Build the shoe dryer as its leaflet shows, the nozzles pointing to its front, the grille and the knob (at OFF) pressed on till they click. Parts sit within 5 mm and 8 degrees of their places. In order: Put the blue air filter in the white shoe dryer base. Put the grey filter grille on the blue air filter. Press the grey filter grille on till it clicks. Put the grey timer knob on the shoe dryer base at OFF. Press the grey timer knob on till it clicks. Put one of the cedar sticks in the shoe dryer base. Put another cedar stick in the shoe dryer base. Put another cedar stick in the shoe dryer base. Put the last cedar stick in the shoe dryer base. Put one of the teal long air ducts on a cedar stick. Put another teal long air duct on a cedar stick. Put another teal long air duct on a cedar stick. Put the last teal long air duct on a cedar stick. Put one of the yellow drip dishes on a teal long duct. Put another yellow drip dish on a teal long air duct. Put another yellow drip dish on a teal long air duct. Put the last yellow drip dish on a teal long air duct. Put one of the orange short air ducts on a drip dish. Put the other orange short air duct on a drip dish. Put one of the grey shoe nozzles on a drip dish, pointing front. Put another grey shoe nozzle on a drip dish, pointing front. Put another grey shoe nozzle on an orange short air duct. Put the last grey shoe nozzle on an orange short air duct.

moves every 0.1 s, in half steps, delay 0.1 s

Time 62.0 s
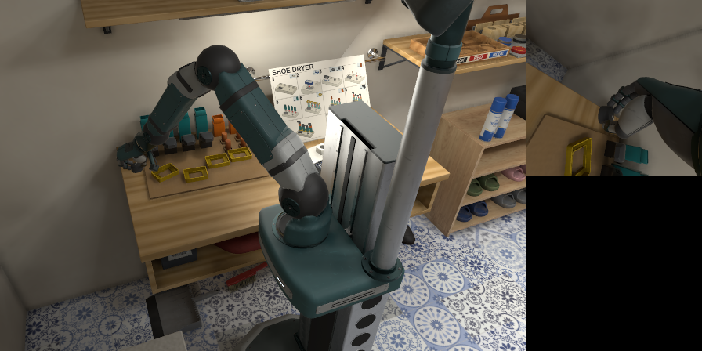C538 R394709528500588548400499502026t515528624i524571625m506569625e473598471

R420494425500482502500t503520494i498487497m500492497
R420492425500482500500t503521493m500491497
R418492423500482500500t503523492i498485496m500490496
R418494425500484500500
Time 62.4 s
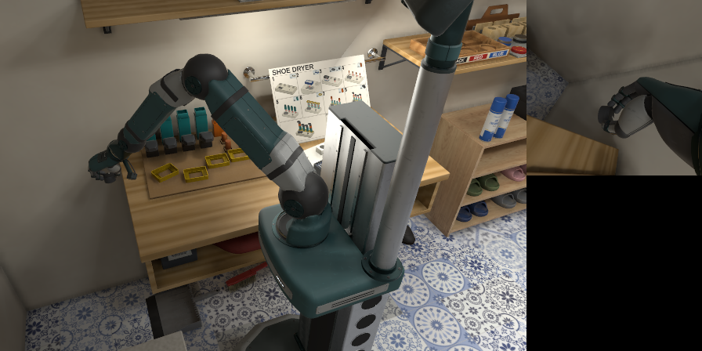C538 R377707513494588548401499488026t515529624i524571626m506569625e467601465

R420494425500484500500t503525492m500489496
R420494425500484500500t503526490i498483495m500488495
R420494425500484502500
R420494425500484502500t503527490
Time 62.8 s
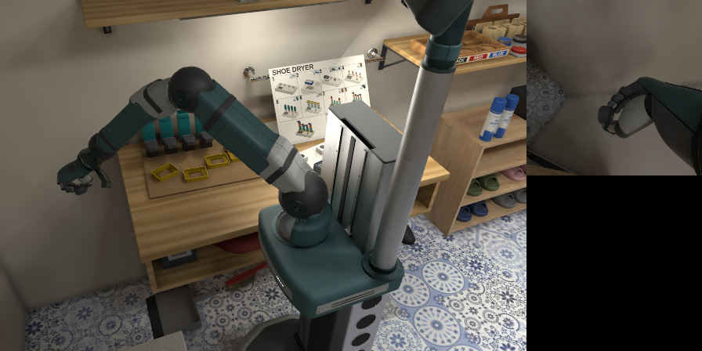C538 R359706497488588547403499476026t515529624i524571625m506569625e459607460

R420492425502484500500t504528489i497482495m500487495
R420492425502484500500t504529489
R422494424502484502500t504528489
R424494428502486502500t504527490i498483495
